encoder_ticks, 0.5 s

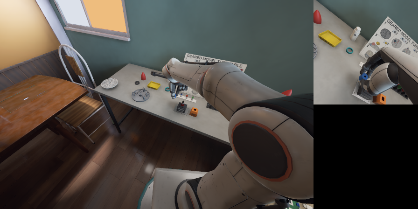R joints -17 -1 115 -48 48 48, 599 91 121, 0 -1 -100, 93 -37 0, 13, tips 20 49 176, 35 83 178, 8 83 177, -15 61 79, -31 60 72. Torso joints 369. Camera 20 163 635, 68 6 -73, 8 -100 0
1857,2039,3355,1500,2593,2594,13,20,49,176,35,83,178,8,83,177,-15,61,79,-31,60,72,369

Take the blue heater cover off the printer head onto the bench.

1824,2132,3388,1410,2498,2790,0,25,75,167,30,65,171,9,72,172,-14,61,79,-30,59,72,369
